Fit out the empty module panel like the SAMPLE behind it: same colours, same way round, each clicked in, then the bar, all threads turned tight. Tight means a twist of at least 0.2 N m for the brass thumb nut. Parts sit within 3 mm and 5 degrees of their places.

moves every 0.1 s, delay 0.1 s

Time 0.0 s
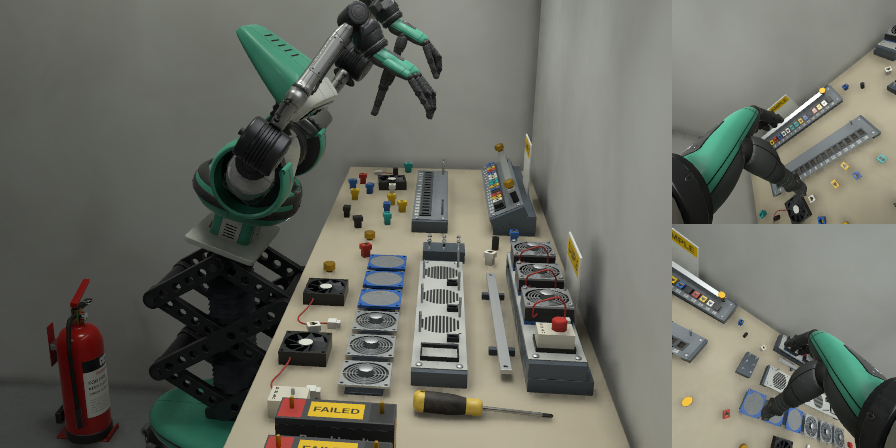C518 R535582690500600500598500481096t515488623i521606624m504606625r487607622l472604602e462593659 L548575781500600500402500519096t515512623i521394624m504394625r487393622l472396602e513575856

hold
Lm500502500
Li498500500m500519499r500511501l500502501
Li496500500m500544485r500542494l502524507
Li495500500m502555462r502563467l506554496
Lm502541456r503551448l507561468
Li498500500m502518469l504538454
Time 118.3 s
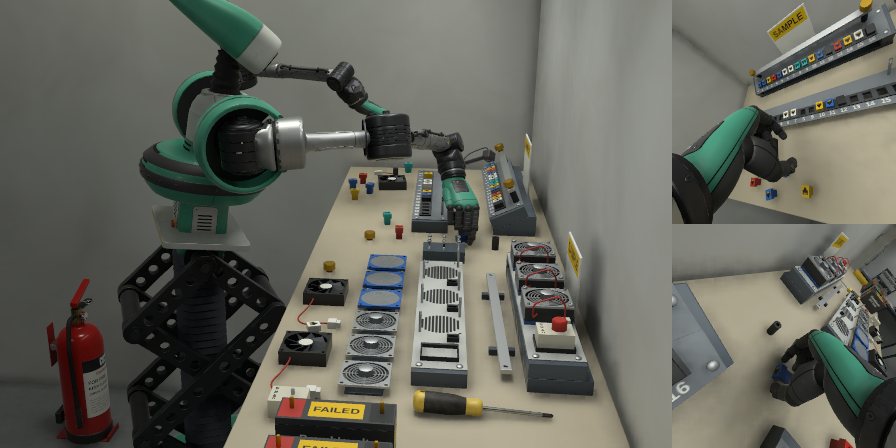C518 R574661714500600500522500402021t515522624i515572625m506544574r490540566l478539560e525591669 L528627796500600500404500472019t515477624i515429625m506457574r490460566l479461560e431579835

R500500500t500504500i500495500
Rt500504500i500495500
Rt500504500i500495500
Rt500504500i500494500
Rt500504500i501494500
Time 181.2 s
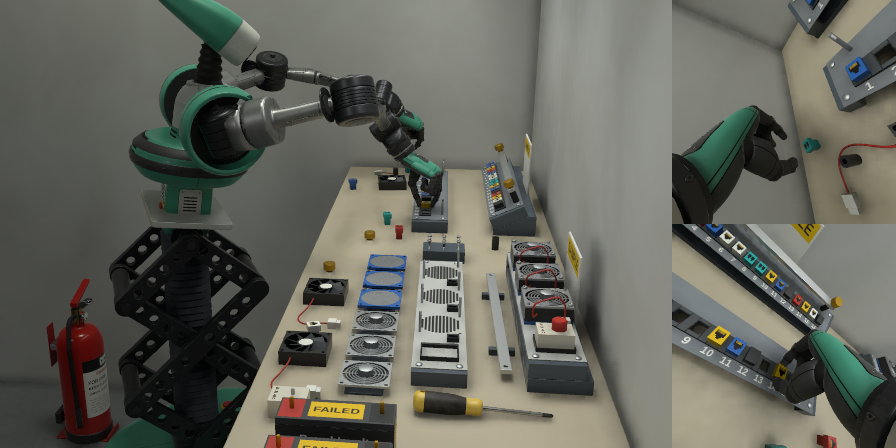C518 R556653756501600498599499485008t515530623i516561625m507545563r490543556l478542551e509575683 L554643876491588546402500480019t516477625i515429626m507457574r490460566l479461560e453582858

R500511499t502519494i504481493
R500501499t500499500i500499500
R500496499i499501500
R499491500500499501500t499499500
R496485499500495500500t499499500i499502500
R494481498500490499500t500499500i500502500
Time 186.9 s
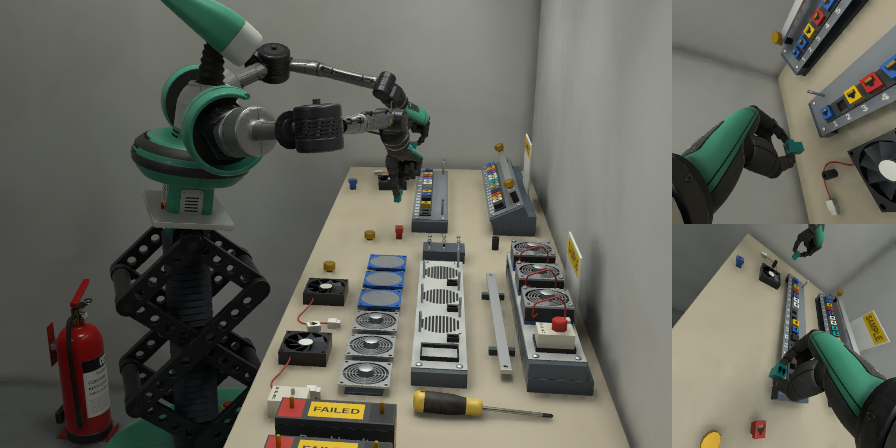C518 R538638740500600500552500585008t515532624i516564625m507545563r490541557l478541551e489580643 L557634850496588547400500491008t515470624i517438626m507456563r490459557l478459551e456575853

R516480482500539501500r499501499e493493495 L504499438500507500500t503480494r500498499l500499499
R516479484500538500500e498492500 L505498438500507500500
R513482485500534500500e501491504 L505500437500507500500
R510486488500527500500e502489506 L504502438499507500500
R507490492499519500500e503492505 L504505440499507500500
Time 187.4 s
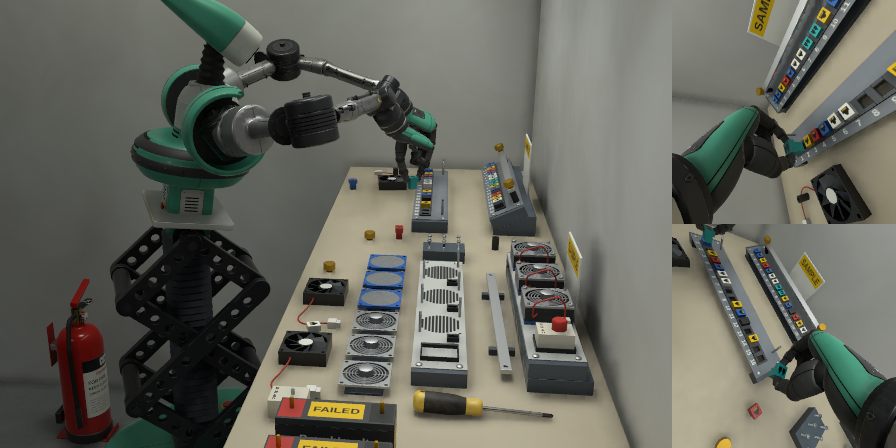C518 R545628731500600501592500539008t515532624i516564625m507545562r490542556l478542551e487576643 L559634817502588547400500503008t515471624i517439626m507456563r490457556l478458551e464573843

R504494496499511500500e503496504 L504510447500507500500
R502498498e502498503 L504517455500506500500
L502521467500504500500t504479493m500499500
L501519480499502500500
L500513490
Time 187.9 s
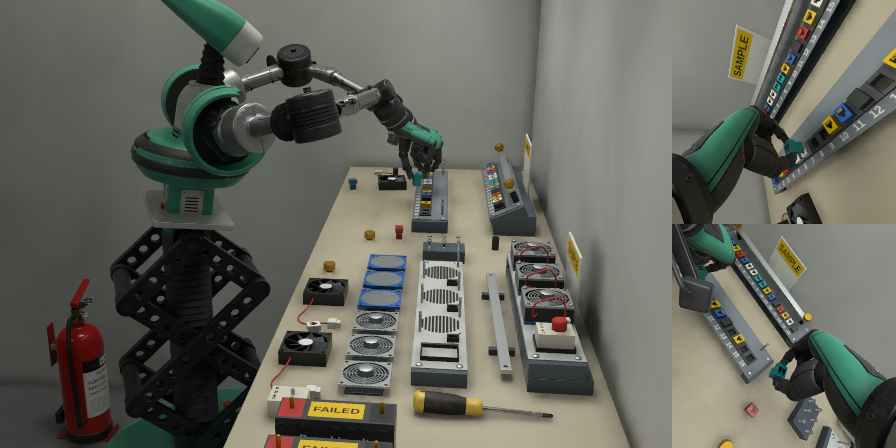C518 R547627730500600500596500530008t515532624i516564625m507545562r490542556l478542551e488575644 L561642796506588547401500512009t516471624i517439626m507455563r490457556l478458551e471576832

L500506496500501500500
hold
hold
L500502501500499499500
L500505502501499498500
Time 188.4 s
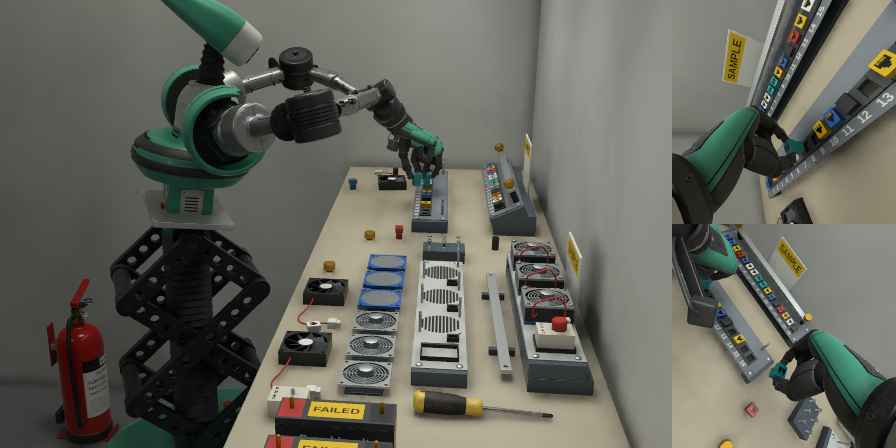C518 R547627730500600500595500530008t515532624i516564625m507545562r490542556l478542551e488575644 L561644795506588547401500512009t516471624i517439626m507455563r490457556l478458551e472577831

L500507502502499498500
L500508501502499498500
L500508501
L500507500
L500506500
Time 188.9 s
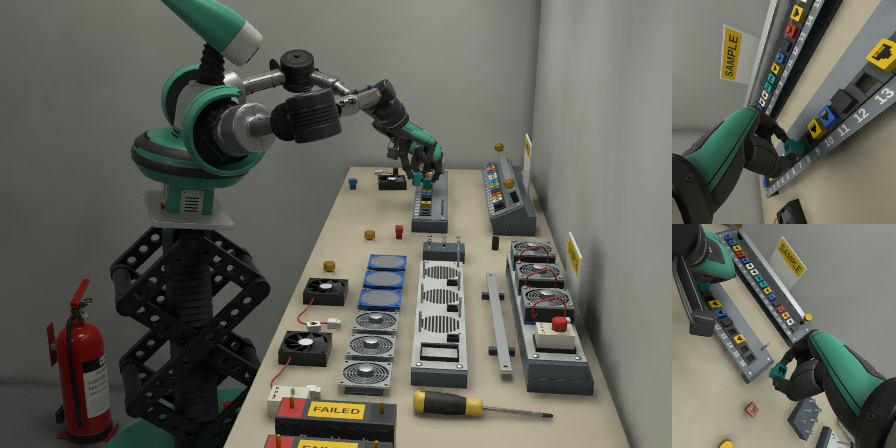C518 R547627730500600500595500530008t515532624i516564625m507545562r489542556l478542551e488575644 L561648796508587549401503511009t516471624i517439626m507455563r490457556l478458551e473579831

L500505500
hold
hold
hold
L499503500t504470488i504529486l501501501
L499506500t505464483i506535481
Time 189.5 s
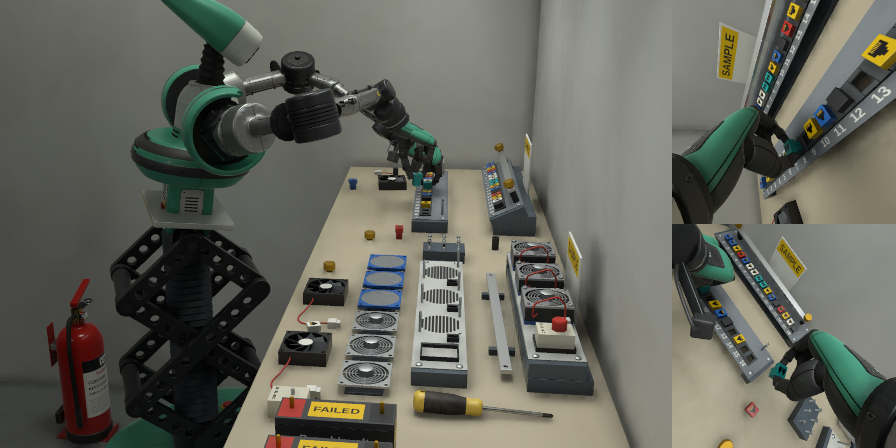C518 R547627730500600500595500530008t515532624i516564625m507545562r490542556l478542551e488575644 L561650796508587549401503511009t516470624i517439626m507455563r490457556l478458551e473580831

L499510500t505463483i506536481
L500512500
L500516501l500499500
L499521501
L499522502t506464483i508537480
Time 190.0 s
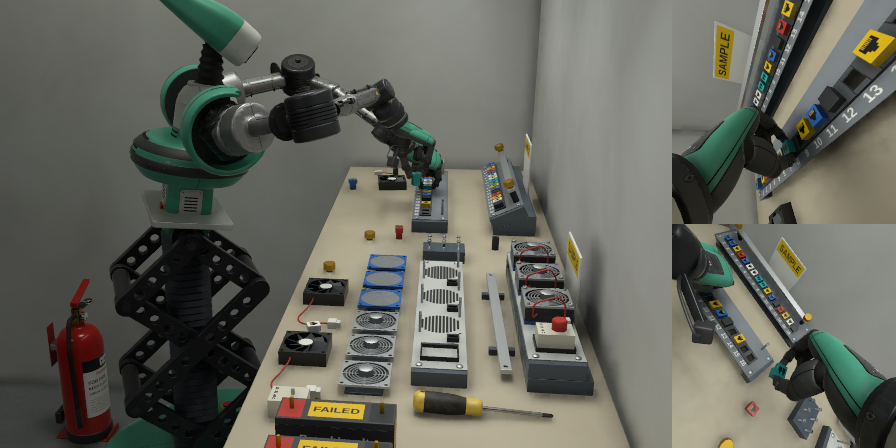C518 R546626730501600500595500530008t515532624i516564625m507545562r490542556l478542551e488575644 L561653795509587549401504511007t512469624i515438626m507455563r490457556l478458551e474583830

hold
L500519503
R503501502
hold
hold
hold
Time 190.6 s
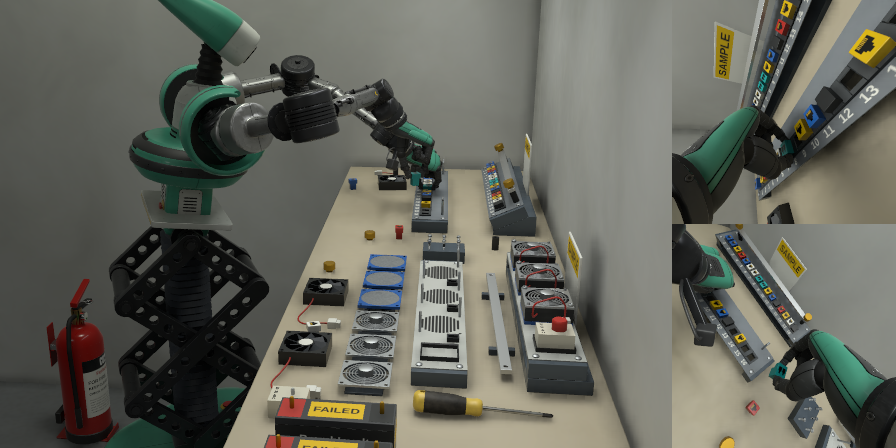C518 R546627730501600500595500530008t515532624i516564625m507545562r490542556l478542551e488575644 L561653795510586549401505511007t511469623i515439625m507455563r490457556l478458551e474583830

L500509503t504481494i504520493e500499500
Rt503518494r500501500 L500500503t500499500i500501500e499495501
L500496503t500501500i500499500e498494502
L499491503t499501500i499499500
L495483505499500500500t499501499i500499499
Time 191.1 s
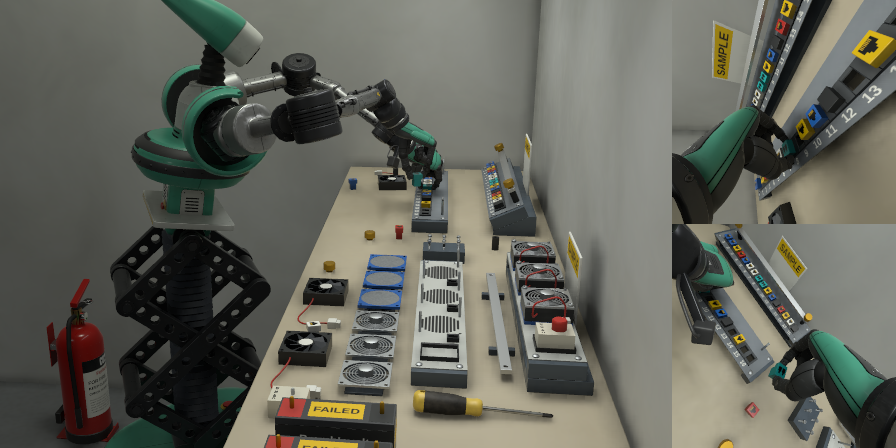C518 R547627730500600500595500530008t516531624i516564625m507545562r490543556l478542551e488575644 L561652796508587549401503511011t512472624i515436626m507455563r490457556l478458551e473581830

L490477507497499500500t499502499i500498499
L481477513494497501500t501507500i499492499m500502503r500502504l501502502
R500500501 L472480520492495501500t502505501i499493500m500501504r500501503l500501503
R502500508500502500500 L462486527489493501500t503504501m499502507r500502507l501502505e468488541
R503500517500504500500 L455492532487492501500m499501507l500501503e460492544
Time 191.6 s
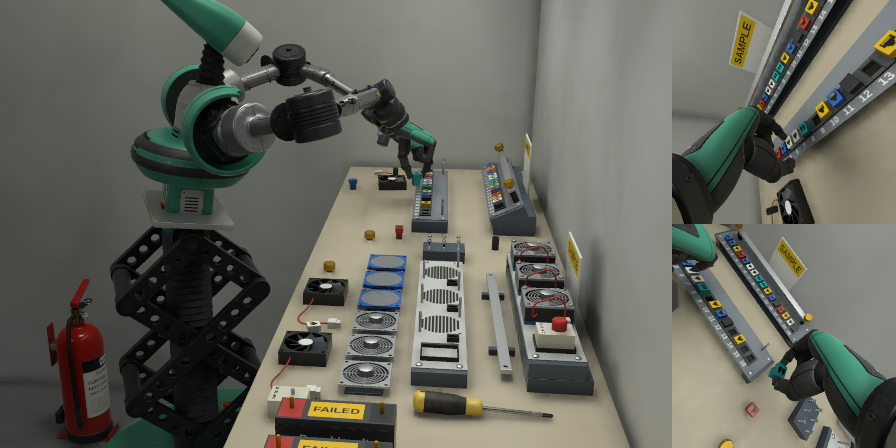C518 R547627731500600500596500529008t516531624i516564625m507545562r490543556l478542551e488574645 L549642804505592539400503504019t513477624i515429625m507456567r490459560l478459554e463574845

R506500531500506500500 L452497535485492501500t502500500m500500506r500500504e453500547
R509499543500509500500 L450499536485492501500r500500502l500500502e448507545
R511500553500511501500 L450503537485492501500r500500502e442510541
R512500558500512500500 L451504536486492500500m500500502
R512504559500513500500 L455506532487493500500r500500502l500500502
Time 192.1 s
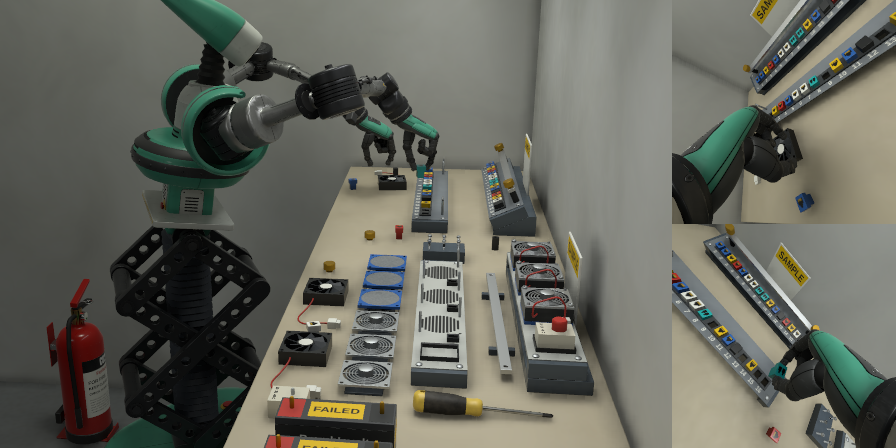C518 R552627754499600500599501513008t516531624i516564625m507545562r490543556l478542551e502566669 L524642822500599514401502490020t515477624i515429625m507457573r490459565l478460558e435578868

R512506558500512499500e517495569 L461506527488494500500
R511515555500511500500e512503565 L471505520491495500500
R510523550501511500500e508510562 L481504512495497500500l501501501
R510531543501510499500 L491503505498498501500
R509532535500508499500
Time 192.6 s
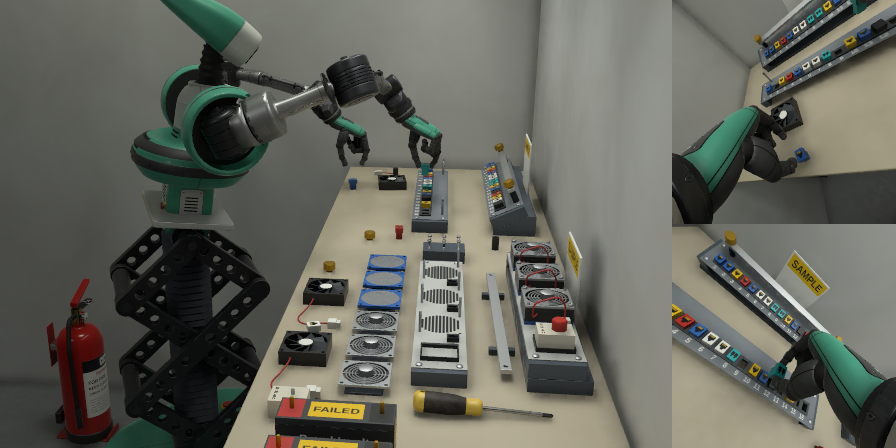C518 R558636782499600500600501492008t516531624i516564625m507545562r490543556l478542551e508568703 L511644830500600500402501482020t515477624i515429625m507457574r490459566l479461560e416585874

R507526525500505499500 L500500500
R504517515501503499500
R502508507
hold
hold
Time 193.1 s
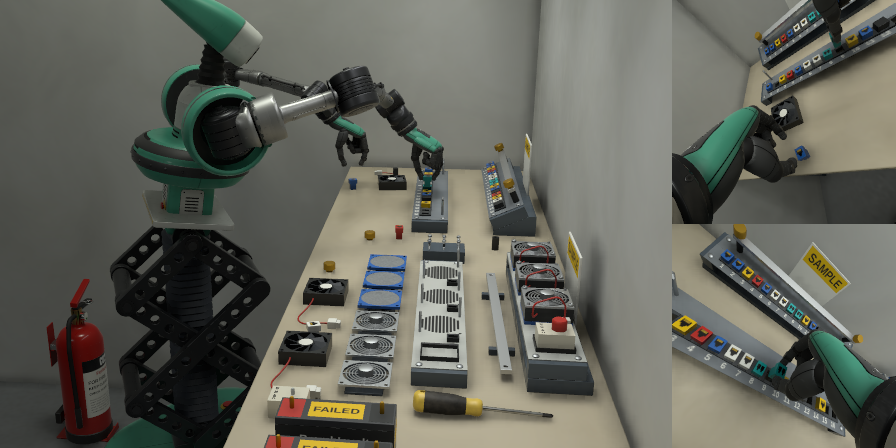C518 R560644790500600500599500487008t516531624i516564625m507545562r490543556l478542551e509575713 L511644830500600500402500482020t515477624i515429625m507457574r490459566l479461560e416585874

hold
R499503499498499498500
R498507499496498497500
R498510500497498497500
R499510500
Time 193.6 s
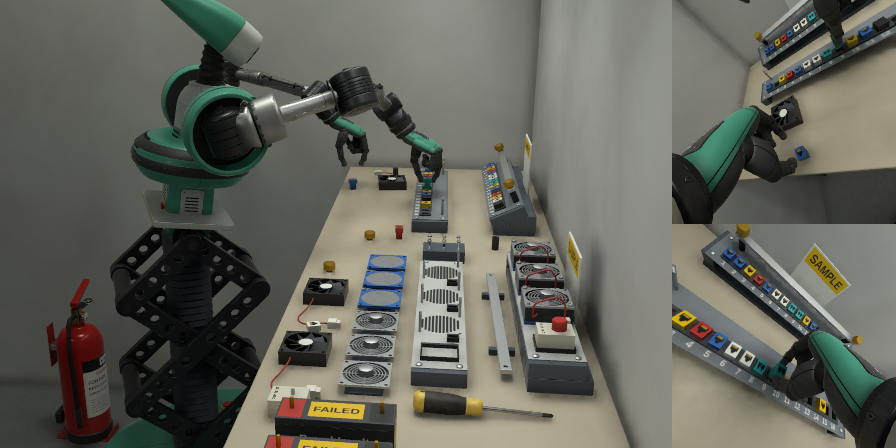C518 R560647789503600497599497489008t516531624i516564625m507545562r490543556l478542551e509575714 L511644830500600500402500482020t515477624i515429625m507457574r490459566l479461560e416584874

R500509500
R500508499
hold
hold
hold
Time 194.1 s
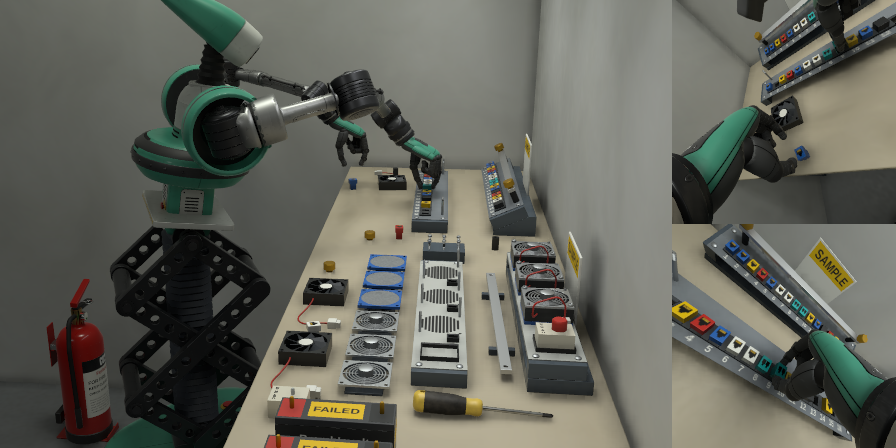C518 R560650789504600497599496489008t516531624i516564625m507545562r490543556l478542551e509577714 L511644830500600500402500482020t515477624i515429625m507457574r490459566l479461560e416584874

hold
R500502500t501522492i503477491m500500501
R500506500t503533485i506467484
R499510500t503535484i507466483
R499512500t504535483i507465482
R499516500 L500499500
